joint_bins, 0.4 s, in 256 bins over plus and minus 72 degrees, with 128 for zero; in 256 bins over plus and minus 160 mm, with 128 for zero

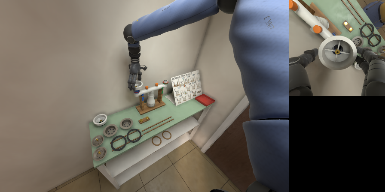R joints 126 16 -125 95 -63 32 14, 808 -38 317, 0 1 -100, -88 48 0, 110, tips 0 -67 176, 15 66 178, -15 66 178. Torso joints 731. Base. Head -8 38. Camera 143 -15 719, 78 -10 -62, -13 -99 0

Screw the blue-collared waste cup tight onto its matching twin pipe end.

134 123 117 129 141 135 54 186 128 128 128 128 128 128 128 128 128 128 128 128 128 128 128
